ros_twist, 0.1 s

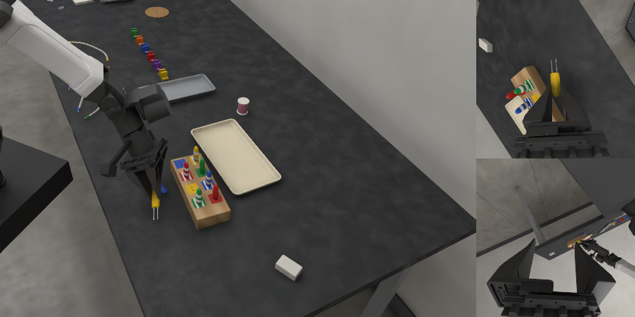R 251 -87 129, 21 69 -69, -57 66 49, 75. L 396 424 67, 46 -6 -89, -86 -30 -42, 17. Camera 750 -98 780, -22 69 -69, 92 38 8

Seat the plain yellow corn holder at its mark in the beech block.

right_twist: {linear: {x: 0.000, y: 0.000, z: 0.000}, angular: {x: 0.00, y: 0.00, z: 0.00}}
right_gripper: {position: 0.075}
left_twist: {linear: {x: 0.045, y: 0.072, z: 0.054}, angular: {x: 1.17, y: -0.11, z: -0.80}}
left_gripper: {position: 0.013}
